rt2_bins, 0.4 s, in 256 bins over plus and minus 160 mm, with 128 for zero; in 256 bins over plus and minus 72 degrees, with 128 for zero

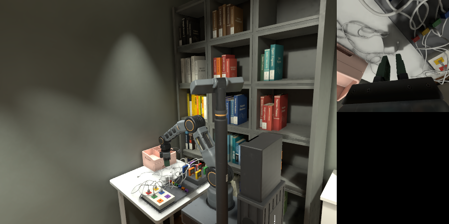R 525 -16 128, -1 0 -100, -82 57 0, 17. Base. Camera -495 832 762, 74 -65 -18, -67 -74 -6

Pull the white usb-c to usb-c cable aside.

0 153 124 74 128 128 102 208 128 128 128
